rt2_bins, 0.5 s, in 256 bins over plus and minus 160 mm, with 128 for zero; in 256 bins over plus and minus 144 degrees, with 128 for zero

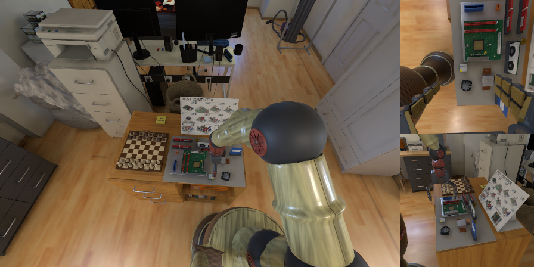R 402 191 197, 0 -1 -100, 99 13 0, 132. Camera 45 207 1044, 54 10 -83, 18 -98 0

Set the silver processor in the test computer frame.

0 128 128 93 128 128 128 0
